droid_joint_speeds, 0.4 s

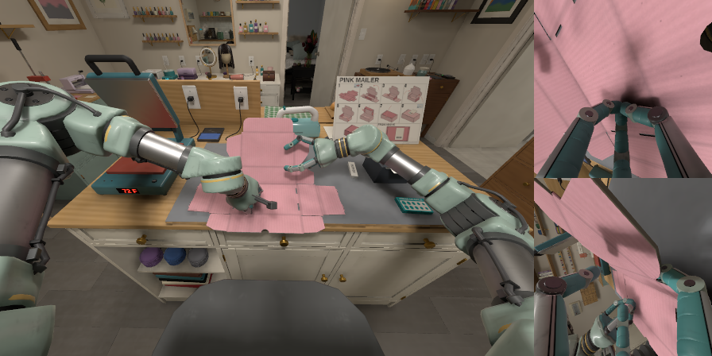R joints 71 39 -63 83 -79 62 -32, 610 -72 953, 20 88 -43, -63 -22 -75, 75, tips 0 -45 146, 41 21 147, -39 23 146. L joints 110 26 -114 127 -138 77 -90, 482 55 888, 48 -15 -86, -88 -7 -47, 0, tips 0 3 144, 5 -5 146, -4 -6 146. Torso joints 266. Base. Head 1 41. Camera 108 1 1309, 75 1 -66, 2 -100 0

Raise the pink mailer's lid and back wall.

[-0.21, 0.26, 0.04, 0.64, -0.23, -0.64, 0.06, 0.59, 0.000, 0.000, 0.000, -0.004, 0.001, 0.000, 0.000, 0.000, 0.000, 0.00, 0.00, 0.00, 0.00, 0.01, 0.00, -0.01, 0.67, 0.000, 0.000, 0.000, 0.000, 0.000, 0.000, 0.000, 0.000, 0.000, -0.002, 0.000, 0.000, 0.000, 0.00, 0.00]
